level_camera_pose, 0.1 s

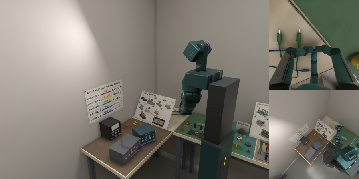R 490 836 1616, 0 100 0, -35 0 -94, 10, tips 0 -12 149, 10 6 149, -14 8 151. Base. Camera 867, -1 31 95, 100 4 0
R623709654500600500465500406010t500500500i500500500m500500500 B500500500

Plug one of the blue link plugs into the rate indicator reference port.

R623709654500600500464500407000t500501500i494497496m510494494
